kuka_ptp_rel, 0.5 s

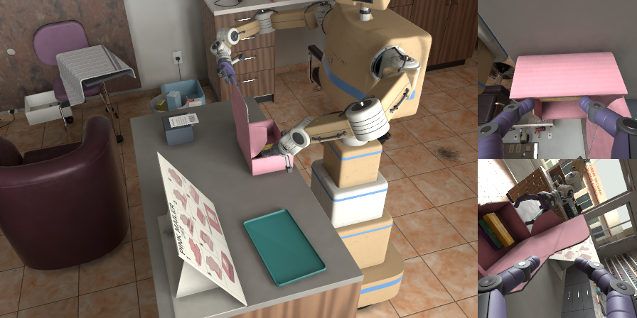R joints 71 47 -73 81 -35 47 84, 471 -127 1118, 5 98 -21, 51 16 85, 44, tips 0 -31 146, 0 30 147. L joints 95 48 -121 104 -23 21 -29, 379 140 967, -1 -72 -70, 100 -1 0, 57, tips 0 36 146, 0 -37 146. Torso joints 568. Base. Camera 780 1359 1924, -17 -78 -61, -97 25 -5

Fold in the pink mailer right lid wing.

R: PTP_REL {A1 0.42, A2 -0.49, A3 -0.26, A4 -0.95, A5 -0.23, A6 0.41, A7 -0.08}
R: GRIP(42.8)
L: PTP_REL {A1 -1.16, A2 -0.88, A3 -0.12, A4 -1.89, A5 0.53, A6 0.86, A7 -0.88}
L: GRIP(42.0)
L: SET_thumb({thumb_x 0.0, thumb_y -9.0, thumb_z -0.8})
L: SET_index({index_x 0.0, index_y 11.0, index_z -1.5})
